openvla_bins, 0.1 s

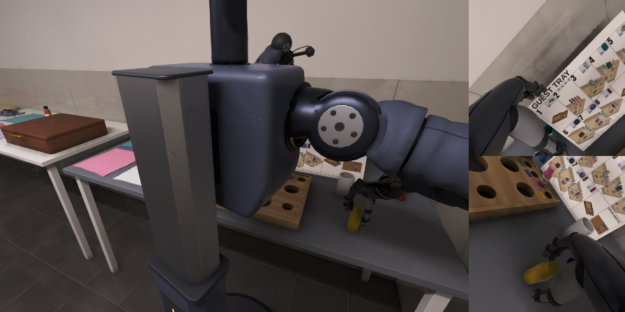R 381 182 696, 2 90 43, -10 -43 90, 54, tips 15 12 125, 24 81 126, 7 82 126, -10 40 66, -21 39 59. L 249 -262 952, 2 90 43, -61 35 -71, 96, tips 15 12 123, 21 -106 124, 4 -106 125, -13 -107 122, -28 -104 102. Base. Camera 534, -2 -90 -43

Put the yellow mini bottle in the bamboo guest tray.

128 128 128 128 128 128 144 128 128 128 128 128 128 128 128 128 128 128 128 128 128 128 128 128 128 128 128 128 255 128 128 128 128 128 128 128 128 128 128 128 128 128 128 128 128 128 128
